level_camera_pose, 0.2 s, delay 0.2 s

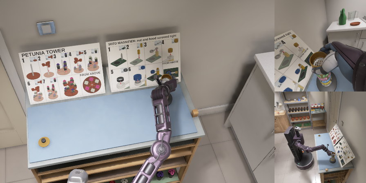R 217 1357 1060, -22 60 77, 96 0 27, 51, tips 12 8 104, 20 71 105, 6 72 105, -9 36 47, -18 35 43. Base. Camera 1551, 4 81 58, 100 -5 0
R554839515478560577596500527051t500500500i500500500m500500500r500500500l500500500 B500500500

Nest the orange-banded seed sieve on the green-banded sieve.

R554843515479560577596500527036t502522497i499489499m500489498
